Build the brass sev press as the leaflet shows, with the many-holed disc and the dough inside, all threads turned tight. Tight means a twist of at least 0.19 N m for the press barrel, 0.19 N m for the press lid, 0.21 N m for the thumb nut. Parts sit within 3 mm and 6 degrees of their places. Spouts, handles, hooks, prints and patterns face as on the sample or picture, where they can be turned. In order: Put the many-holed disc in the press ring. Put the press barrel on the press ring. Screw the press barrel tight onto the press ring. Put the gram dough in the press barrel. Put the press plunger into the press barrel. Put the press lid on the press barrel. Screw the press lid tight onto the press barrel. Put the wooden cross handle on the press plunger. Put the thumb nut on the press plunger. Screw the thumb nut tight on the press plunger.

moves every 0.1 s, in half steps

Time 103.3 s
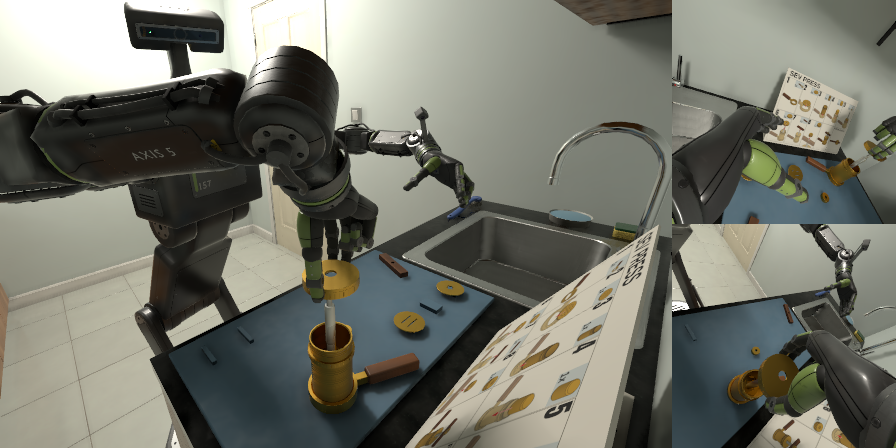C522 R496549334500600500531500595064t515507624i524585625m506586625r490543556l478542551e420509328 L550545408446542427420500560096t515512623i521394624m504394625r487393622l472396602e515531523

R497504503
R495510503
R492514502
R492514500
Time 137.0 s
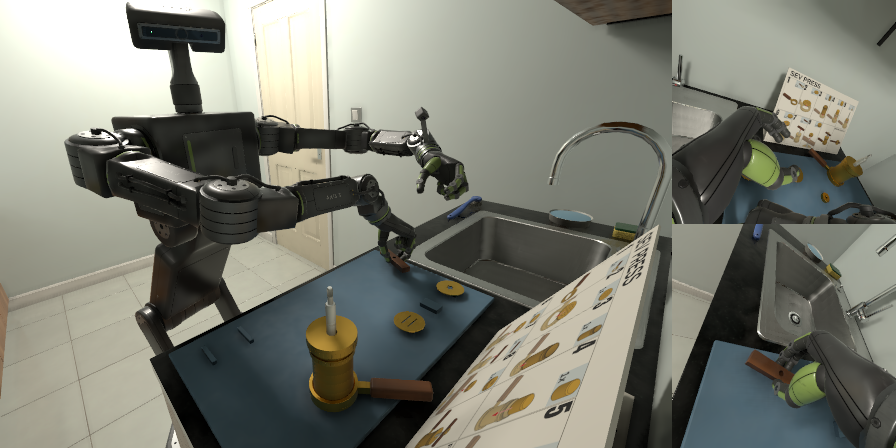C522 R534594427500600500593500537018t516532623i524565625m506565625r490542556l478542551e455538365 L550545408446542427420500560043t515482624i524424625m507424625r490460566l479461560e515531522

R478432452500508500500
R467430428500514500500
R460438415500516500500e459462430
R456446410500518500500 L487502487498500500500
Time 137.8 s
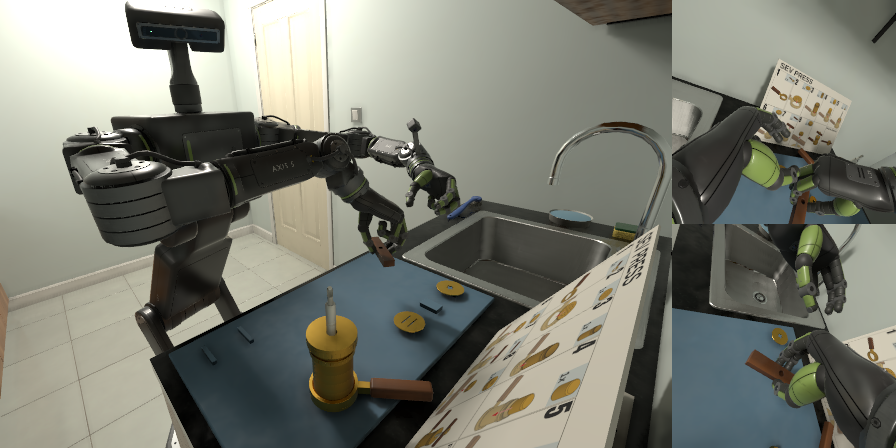C522 R520569391501600500599499514017t516532623i524565625m506565625r490542556l478542551e437526338 L541550396444536425420500560044t515483624i524424625m507424625r490460566l479461560e517533518

R458450407500518502500e440468455 L448522434491500506500
R456450410500518502500 L448524434491500506500
R459450411500516500500 L448524434493500504500
R458450407498516500500 L448526434493500506500
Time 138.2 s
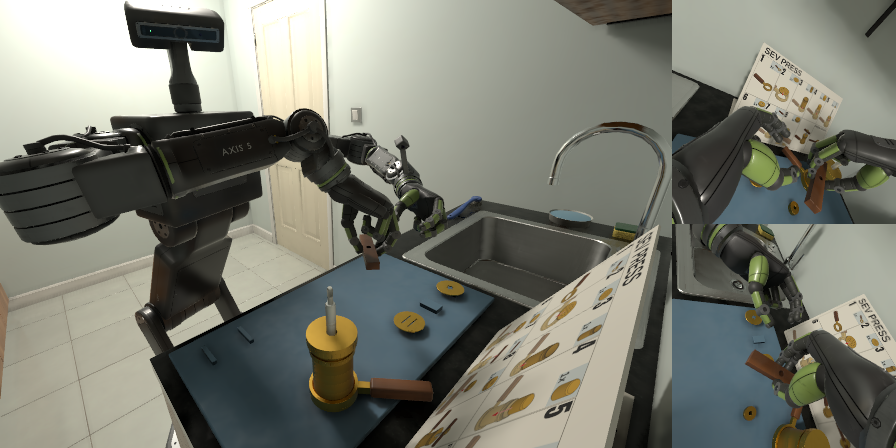C522 R511558371500600500600500501017t516532623i524565625m506565625r490542556l478542551e424520329 L530555381442529424420500560044t515483624i524424625m507424625r490460566l479461560e519537508

R458450407500518500500t502511497m500494498r499501500 L448522436491500506500
R456450410500518500500 L450524436491500506500
R458450409500518500500 L450524436493500506500
R459452411500516500500e445478484 L448524436493498506500
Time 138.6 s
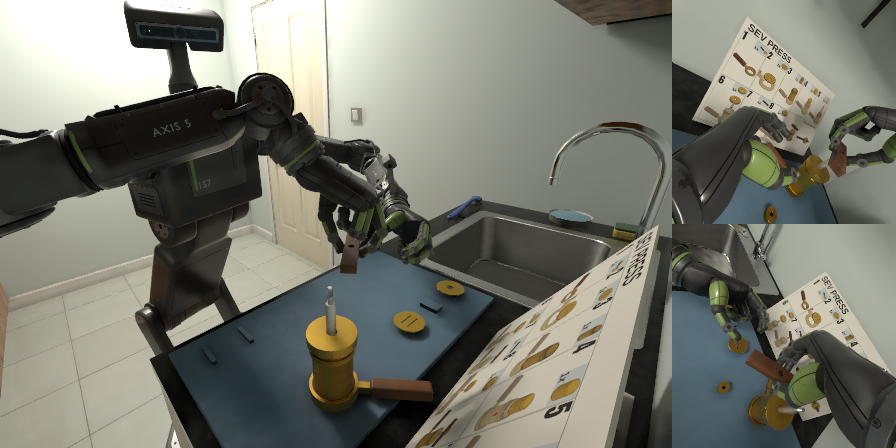C522 R503548351501600500599499488017t517532623i524565625m507565624r490543556l478542551e410517323 L519560367441522422420500560044t515483624i524424625m507424625r490460566l479461560e520541496

R458458409500516502500 L448524436491498504500
R462472418498516500500 L450526436491500506500
R475500444498512500500 L450524438493500506500
R485516471500508500500 L459518450495500505500e483534444
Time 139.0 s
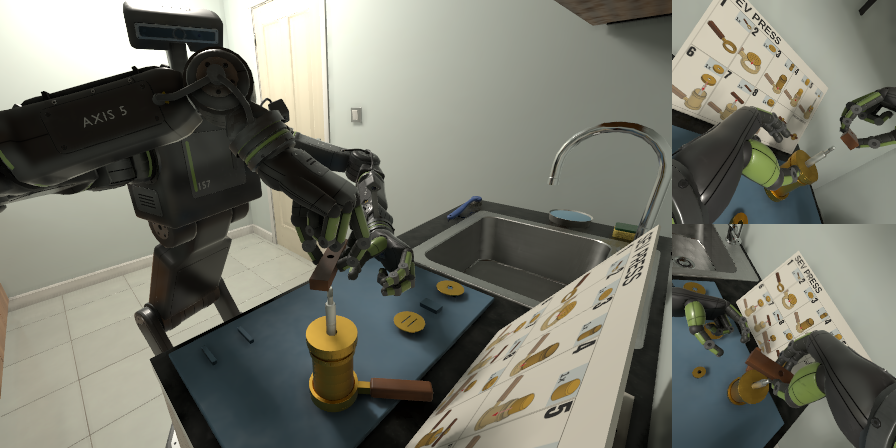C522 R496545335500600500597500478017t517532623i524565625m507565624r489543556l478542551e400515321 L509566353440515421420500560044t515483624i524424625m507424625r490460566l479461560e518546482

R494512491 L480508476
R499502502498502500500 L495502497498498500500
hold
L499496506
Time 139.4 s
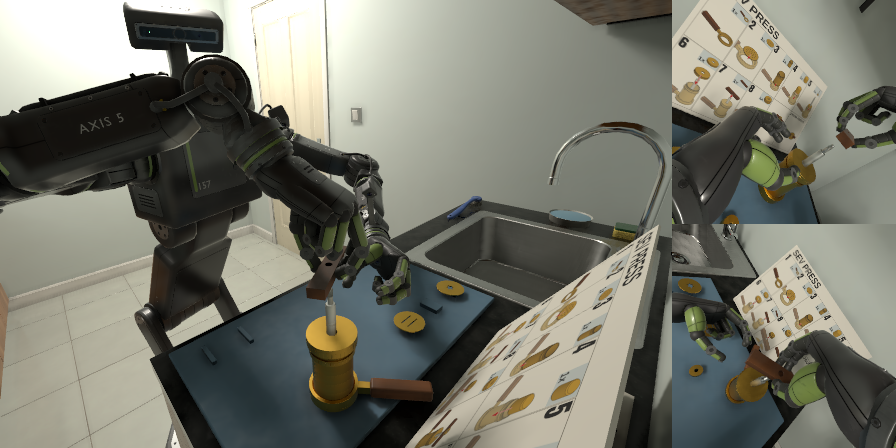C522 R496546335500600500597500476017t517532623i524565625m507565624r489543556l478542551e399516320 L508567351441514421420500560044t515483624i524424625m507424625r490460566l479461560e517549479

hold
hold
R501498504 L501496504
L501496506
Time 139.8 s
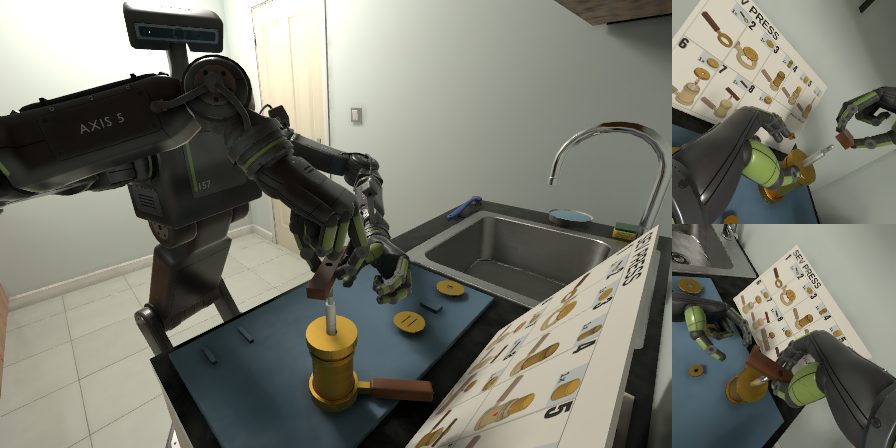C522 R496546334500600500597500476017t517532623i524565625m507565624r489543556l478542551e399516320 L508566351441514421420500560044t515483624i524424625m507424625r490460566l479461560e517549479

hold
hold
hold
R499498504
R499502504
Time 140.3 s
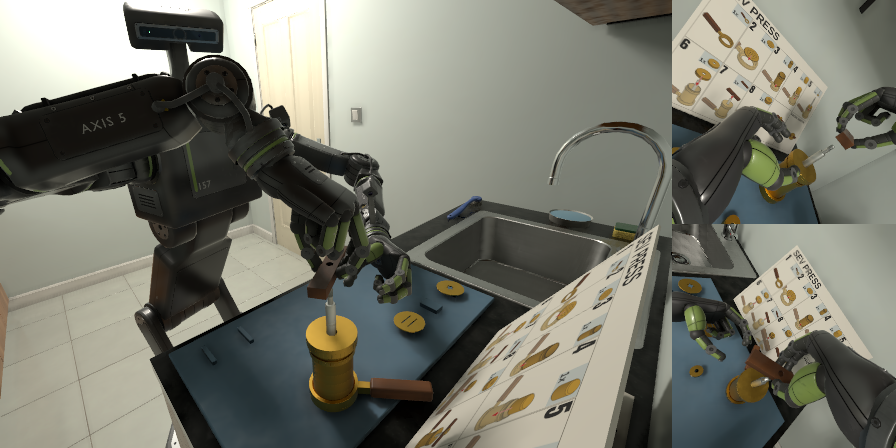C522 R496546335500600500597500476017t517532623i524565625m507565624r489543556l478542551e400516321 L508566351441514421420500560044t515483624i524424625m507424625r490460566l479461560e517549479

R499508504498500500500
R497512505496500501500
R497512505
hold
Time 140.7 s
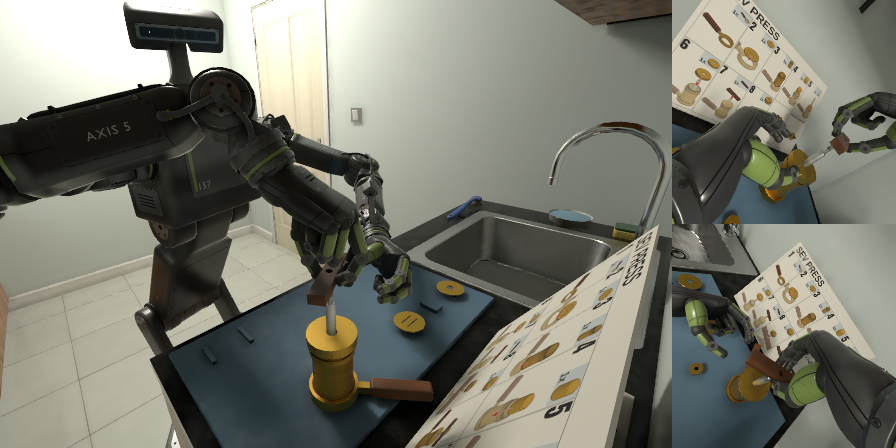C522 R496549335500600498597500476017t517532623i524565625m507565624r489543556l478542551e399517320 L508566351441514421420500560044t515483624i524424625m507424625r490460566l479461560e517549479

hold
hold
R499500502500500498500
R498504500499500494500
R498508500
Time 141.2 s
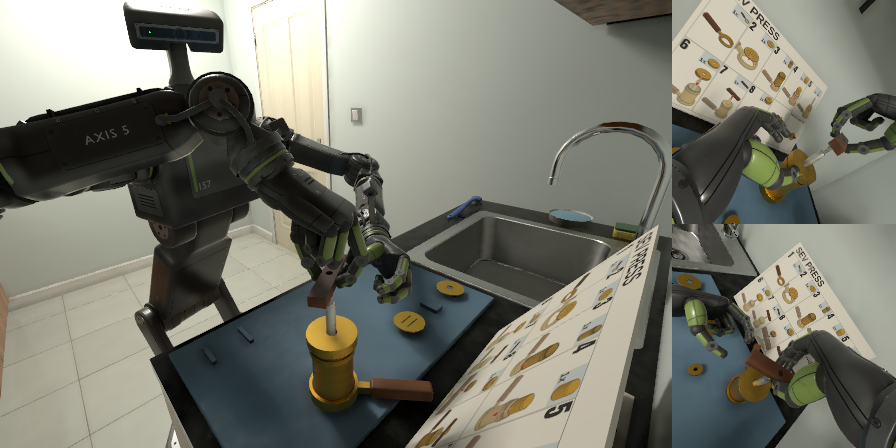C522 R496549335501600498597499477017t517532623i524565625m507565624r489543556l478542551e398518320 L508566351441514421420500560044t515483624i524424625m507424625r490460566l479461560e517549479

R499508502
R499506504
R499506504
R499508504
